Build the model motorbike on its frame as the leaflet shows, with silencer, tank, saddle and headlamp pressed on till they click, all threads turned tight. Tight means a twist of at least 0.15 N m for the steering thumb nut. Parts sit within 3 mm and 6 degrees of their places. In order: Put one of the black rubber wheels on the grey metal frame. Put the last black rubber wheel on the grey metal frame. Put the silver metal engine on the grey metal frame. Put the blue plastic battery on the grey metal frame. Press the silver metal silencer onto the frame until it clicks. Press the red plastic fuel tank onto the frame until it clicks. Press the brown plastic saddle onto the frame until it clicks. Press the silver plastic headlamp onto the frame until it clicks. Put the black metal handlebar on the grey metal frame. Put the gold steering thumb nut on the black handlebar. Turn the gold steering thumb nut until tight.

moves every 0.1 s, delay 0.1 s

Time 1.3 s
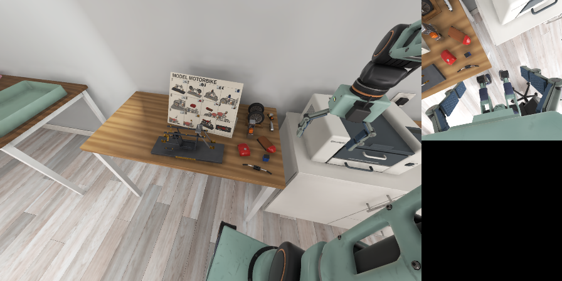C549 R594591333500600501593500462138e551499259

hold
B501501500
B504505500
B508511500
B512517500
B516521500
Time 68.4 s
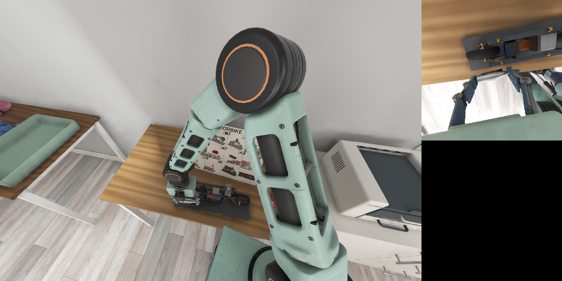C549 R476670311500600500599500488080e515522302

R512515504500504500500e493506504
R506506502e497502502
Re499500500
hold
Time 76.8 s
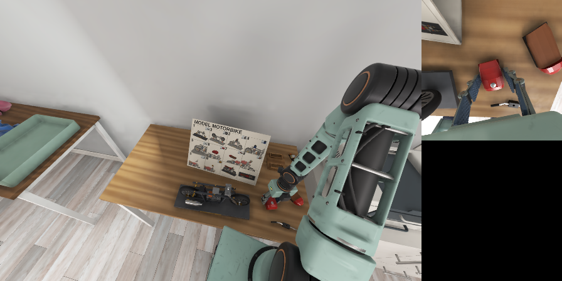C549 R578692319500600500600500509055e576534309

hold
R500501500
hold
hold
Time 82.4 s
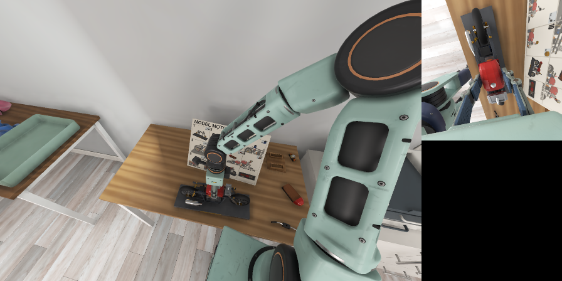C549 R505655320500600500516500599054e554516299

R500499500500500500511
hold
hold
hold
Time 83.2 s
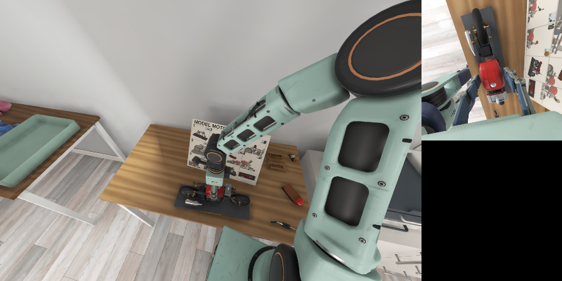C549 R505655320500600500516500599066e555516299

hold
hold
R500491500
R503482501500501500508
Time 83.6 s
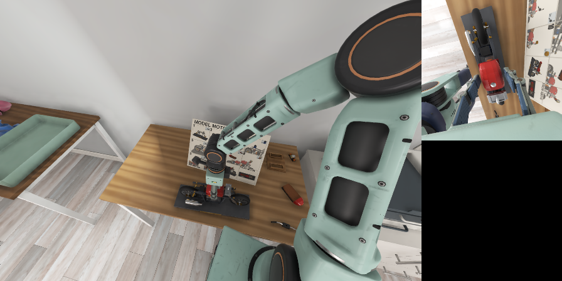C549 R505654320500600500516500599066e555515297

R515476501500504500500
R529474502500507500500
R545480502500510501500
R558488503499513500500
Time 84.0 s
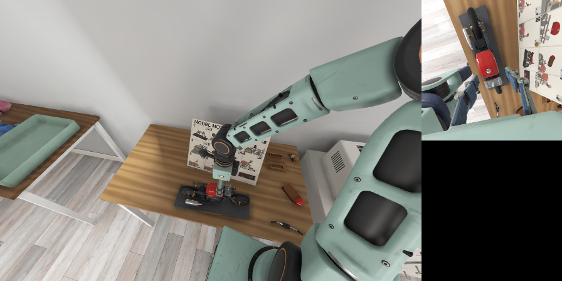C549 R517643321500600501526499597074e563508283

R562498503499515500500e525496472
R564504504500516500500e524499478
R562508503500515499500e521502485
R562511504500516499500e521505491
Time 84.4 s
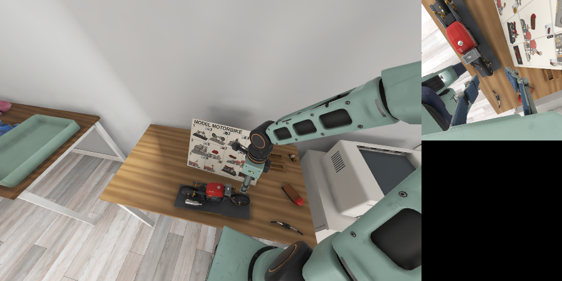C549 R548645323499600500550500587074e574507273

R561514505500516499500
R561517505500516499500
R559520505500515499500
R559523506500516499500
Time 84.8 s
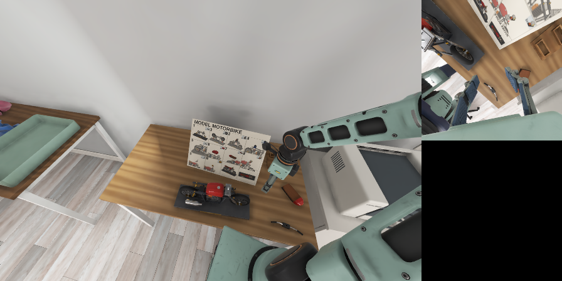C549 R572651324499600500567501574074e585513272

R558526506500516499500
R556529507500516499500
R553533508500516499500e529528511
R548536508500515498500e527531513
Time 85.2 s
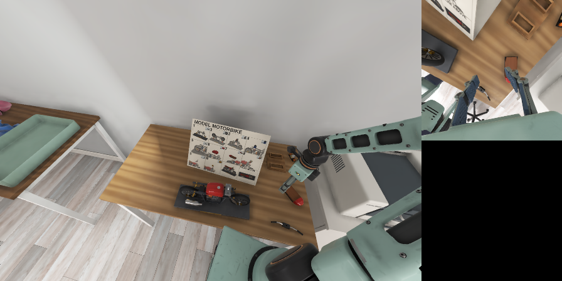C549 R599666327498600499585502553074e599524275

R539537507500514498500
R529534507501511498500
R519526506501508499500
R510517505501505499500
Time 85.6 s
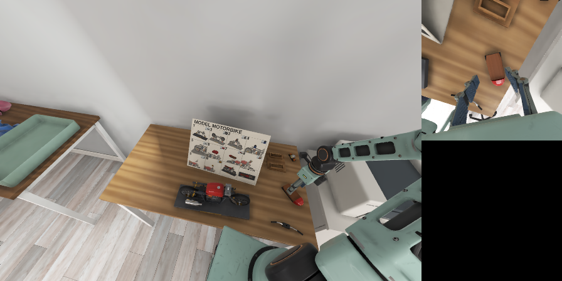C549 R610678329499600500591501541074e607536280

R504508503
hold
hold
hold
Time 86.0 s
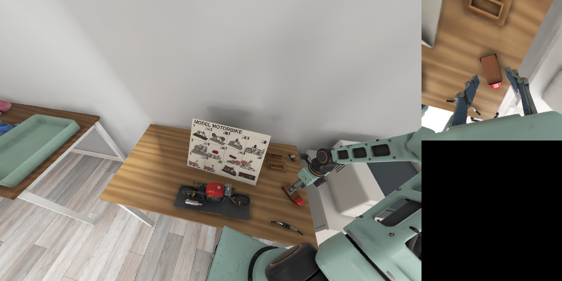C549 R611680330500600500592500539074e607537282

R499501500
R500508500
R501515499
R501520499
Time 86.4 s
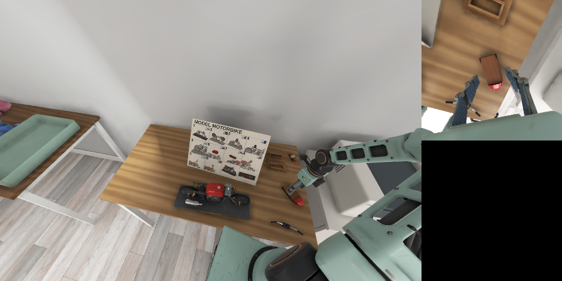C549 R611683330500600500592500539074e608539283

R501522500
R500518501
R500511500500500500467
R500505500
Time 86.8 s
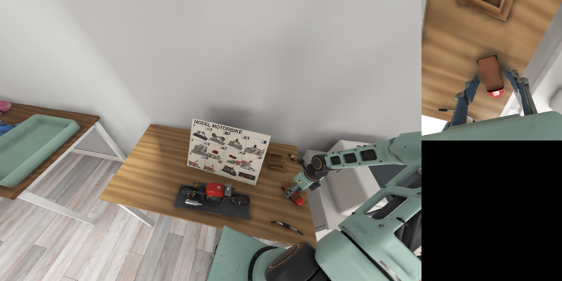C549 R611691330500600500592500539073e609544287

R500503499
R500502500
hold
hold
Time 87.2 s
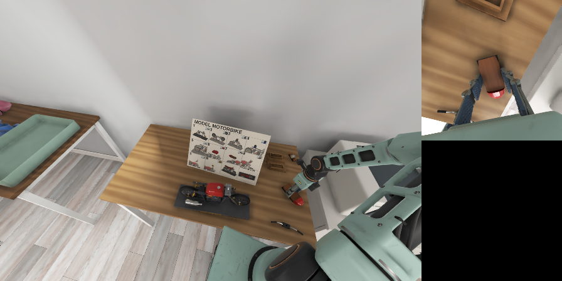C549 R612691330500600500592500539051e609544288

hold
hold
hold
hold
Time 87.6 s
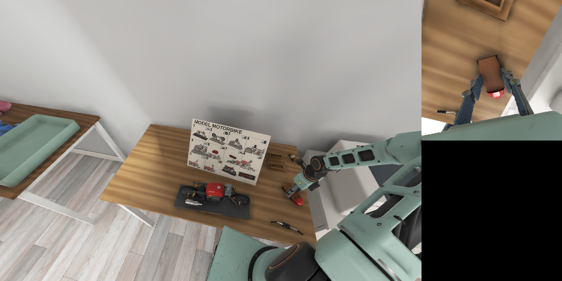C549 R612691330500600500592500539051e609544288

hold
hold
hold
hold
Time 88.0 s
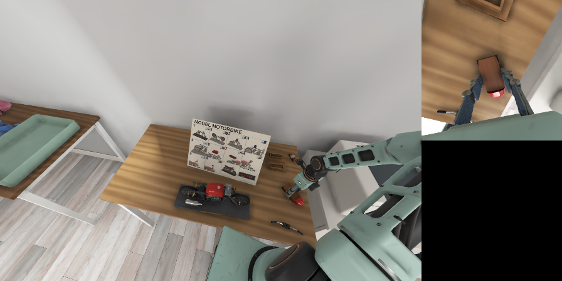C549 R612691330500600500592500539051e609544288

hold
hold
hold
R500494500
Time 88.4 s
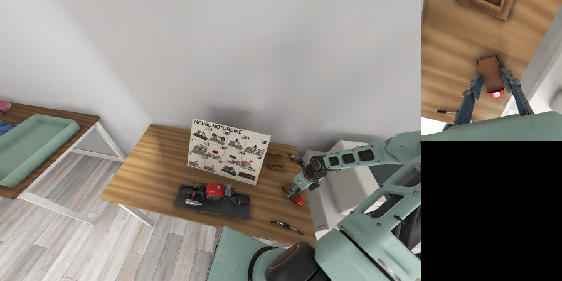C549 R612691330500600500592500539051e609544288

R498484501
R492468503499504500500
R483456506499508500500
R473454510500513500500e477466492
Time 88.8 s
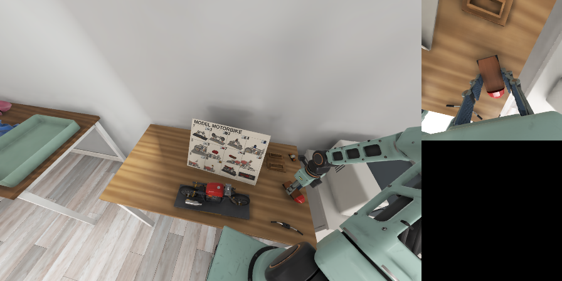C549 R608679331500600500594500533051e604535284

R464457513500517500500e472468497
R457461515499521500500
R453466514499523501500
R451471512500523501500
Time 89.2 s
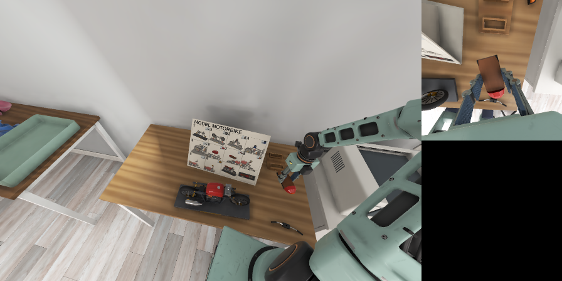C549 R590661337500600500600500504051e590521284

R448474511500525500500
R447478509499526500500
R446480508499526500500
R444482505500527501500e467488501
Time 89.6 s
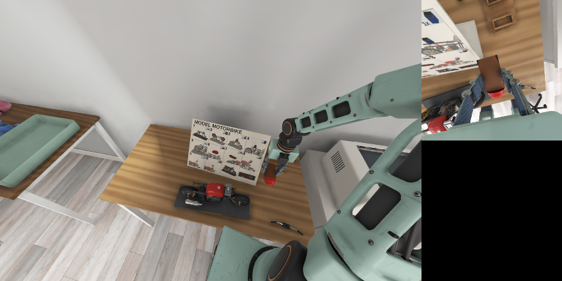C549 R563650342501600500592499461051e572513287

R444484502500527501500e469490499
R444486499500527500500e467490499
R443488497500527500500
R442490495500528500500
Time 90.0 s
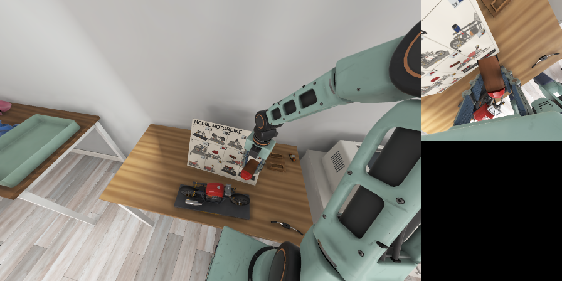C549 R537644341501600500568500427051e557508286

R443492492500528500500
R444494490500527501500
R444496488500527501500
R444498485500527500500
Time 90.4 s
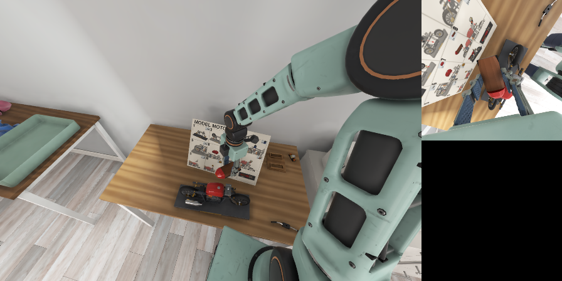C549 R512642336500600500533500406051e543507285

R444501483500527500500
R445505481500526500500
R448509480500524501500
R458514482501520501500e476508507
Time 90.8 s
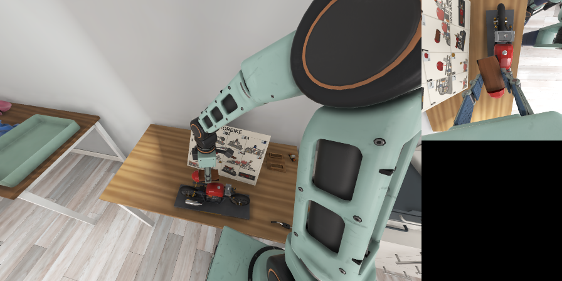C549 R489644328500600500496500400051e530508286

R468518485501516500500
R481517491500510501500
R491513496500504501500
R498507499
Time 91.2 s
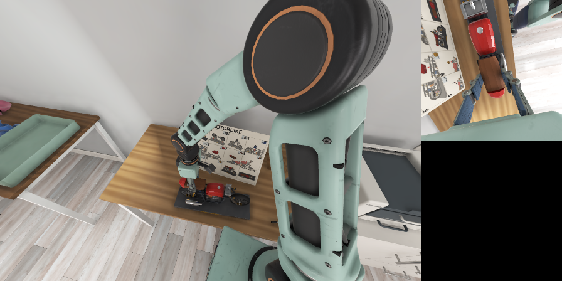C549 R481651324500600500484500401051e522511289

hold
hold
hold
hold
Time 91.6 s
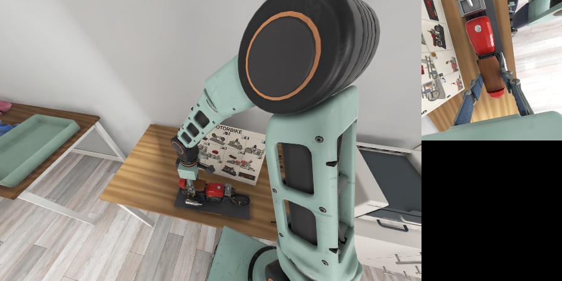C549 R481651324500600500484500401051e522511289

R502501499
R504503499
R503505499
R501505500
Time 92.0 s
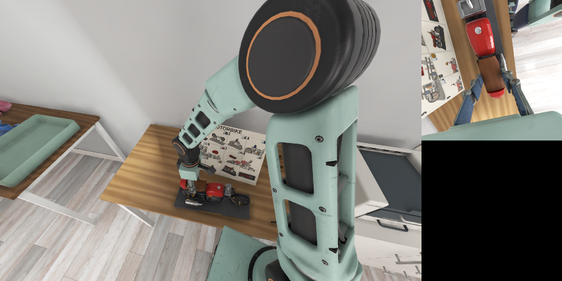C549 R482653324500600500484500401051e522512290

R500505500
R500505500
R501505500
R501504500
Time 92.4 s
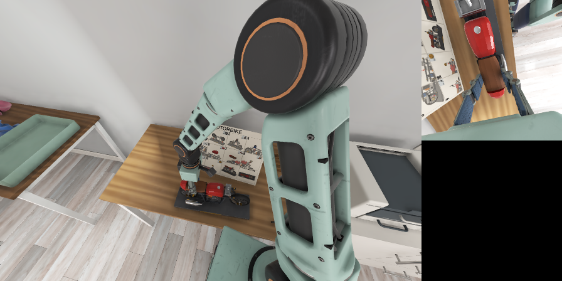C549 R482655324500600500484500401051e521513291

R500502500
hold
hold
R500505500
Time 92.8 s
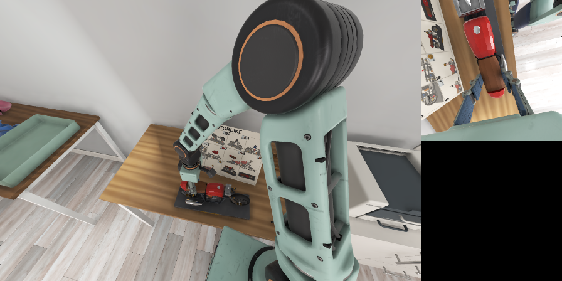C549 R482655324500600500484500401051e521513291

R500508500
R500512500
R500515500
R500516500
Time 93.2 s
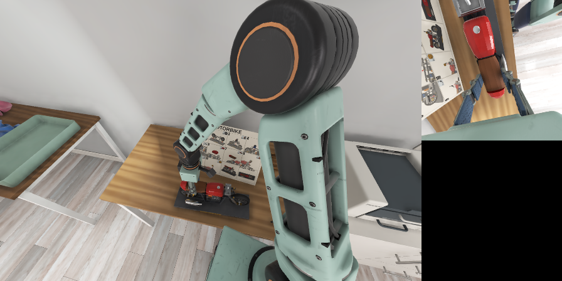C548 R482656324500600501484501401051e519514292

hold
hold
R500511501
R500507501
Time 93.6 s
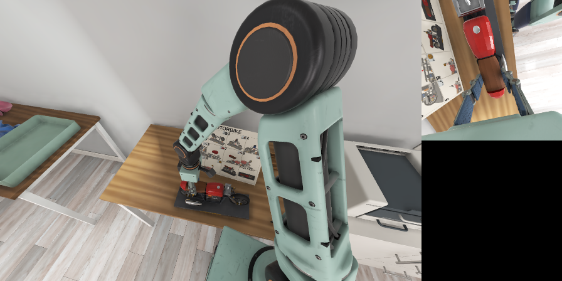C548 R482656324500600501484501401051e520513292

R500503501
R500499501
R500498501
hold
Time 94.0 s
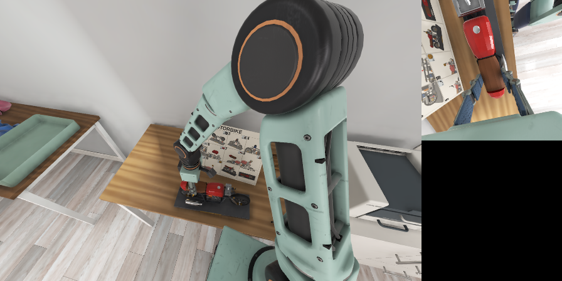C549 R483655324500600501484501401050e520513291

hold
R500500500500500500500
hold
hold
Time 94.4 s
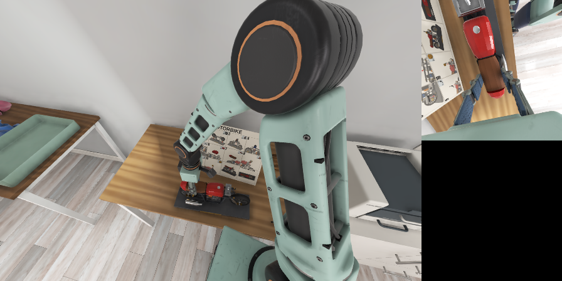C549 R482656324500600501484501401050e520513291

hold
hold
R500500500500500500513
hold
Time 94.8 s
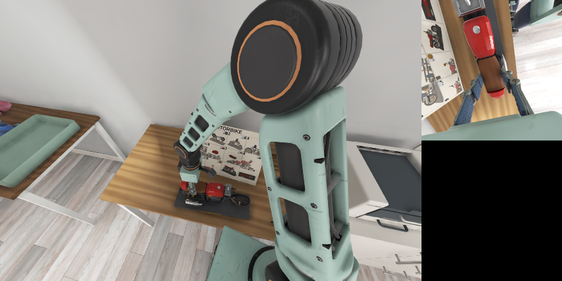C549 R482655324500600501484501401055e520513291

hold
hold
hold
hold
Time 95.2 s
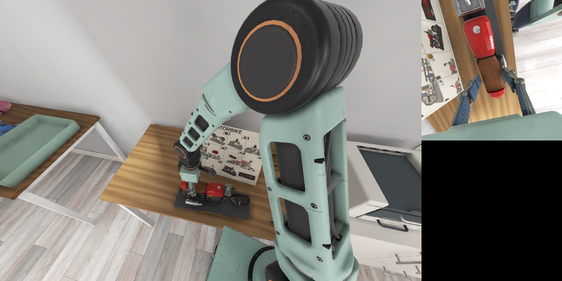C549 R482655324500600501484501401064e520513291

R502491500499500500500
R506482501499499500510
R519473502
R533469502500498500500
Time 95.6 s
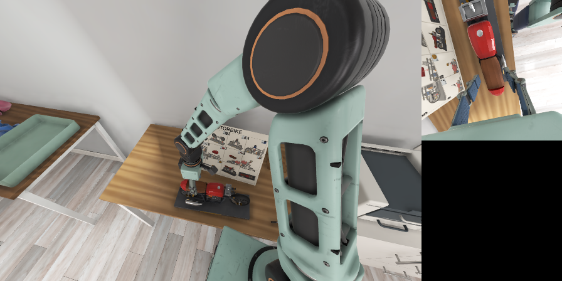C549 R486648324500600500485500401074e526509286

R546472504500497500500
R554479507499496500500
R557487509499496500500
R559491511500497499500
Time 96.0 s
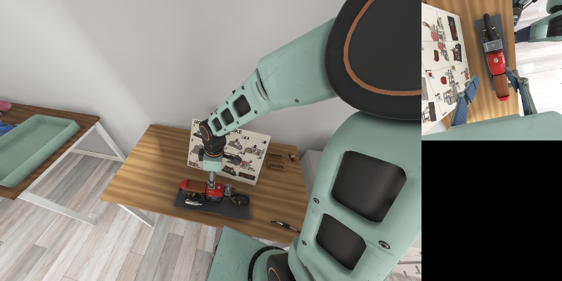C549 R512638327499600500491500400074e538503276

R560495512500497499500
R559497515500496499500
R558500518500496499500
R557502519500496499500
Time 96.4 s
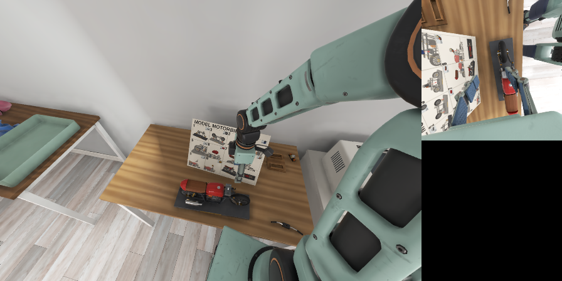C549 R538637334499600500496500400074e546502275

R556504520500496499500
R556505522500496500500
R555507524500497500500
R554508525501497499500e527514519
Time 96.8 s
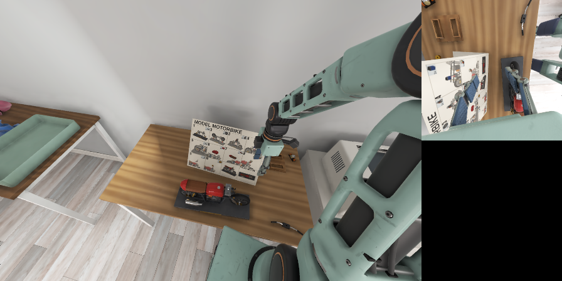C549 R560639343499600499501499400074e556506282

R553510525501497499500
R553511527501497499500
R552512529500497499500
R551514529500497499500
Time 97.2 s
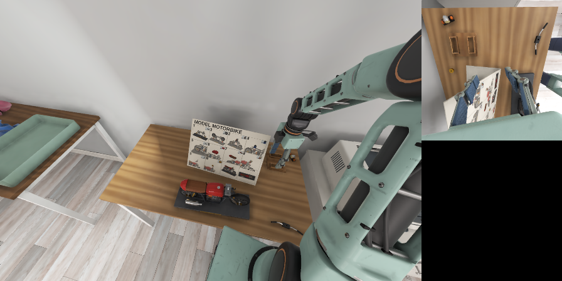C549 R586644356499600499506499400074e568515292

R550516530501497500500
R550517530501497500500
R549519531501497499500
R547522532501497499500
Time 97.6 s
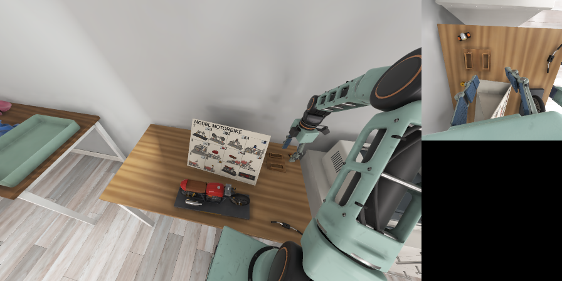C549 R606651368499600499510499401074e581529302

R545525533501498499500
R544528532501498499500e525551520
R541533531501498499500
R536537528502498499500
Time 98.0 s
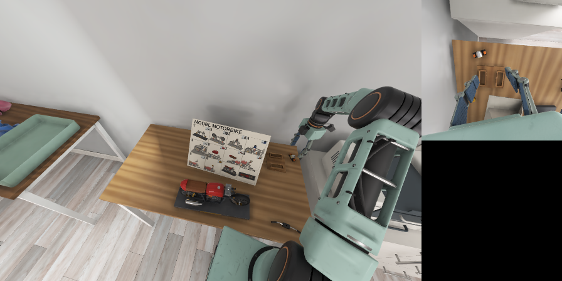C549 R625663381499600498514499401074e591553312

R526538521502498499500
R516535514
R508527508
R502518505
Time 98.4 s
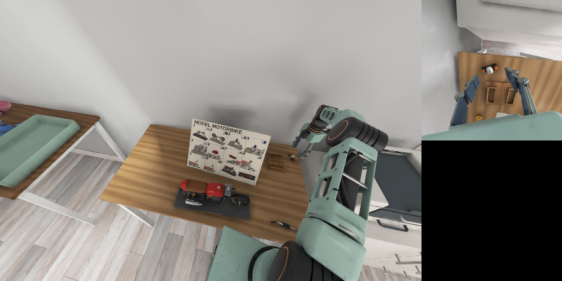C549 R634678387499600499516499401074e594574317

R500508503
R499502501
hold
hold
